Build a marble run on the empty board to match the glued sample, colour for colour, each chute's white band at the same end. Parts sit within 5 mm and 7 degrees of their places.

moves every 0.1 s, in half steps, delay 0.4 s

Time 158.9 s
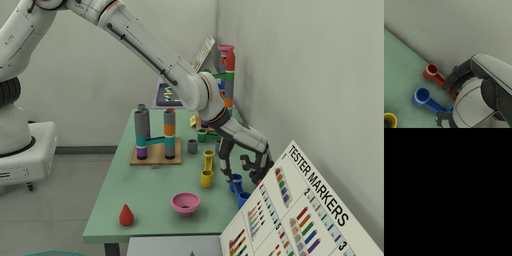C523 R537620443500600500599500514049t521531676i534602678m509601678r486557593l469556584e421498450

R498542500t500504500i500496500m500496500
R498540500t500503500i500496500m500496500
R498530500t500503500i500496500m500496500
R498518500t500504500i500496500m500496500
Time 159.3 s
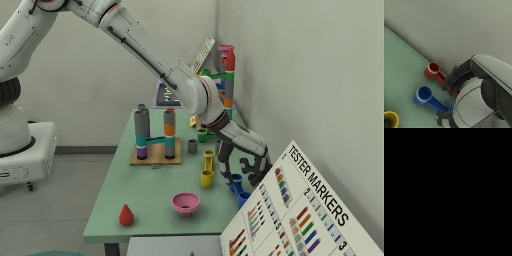C523 R537624443500600500599500514044t521534676i534599678m509599678r486557593l469556584e422499450

R498510500i500496500m500496500
Rt500504500i500496500m500496500
Rt500504500i500496500m500495500
Rt500504500i500496500m500495500
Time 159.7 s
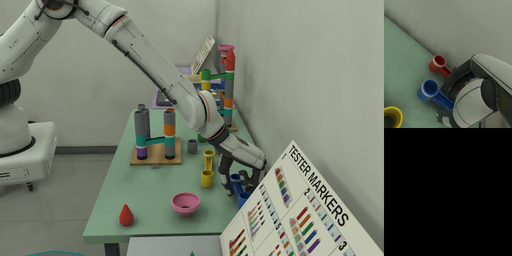C523 R537633443500600500599500514033t521539676i534594678m509593678r486557593l469556584e426504449

Rt500504500i500496500m500495500
Rt500504500i500496500m500495500
Rt500499500i500496500m500501500
Rt500503499i499500500m500498499
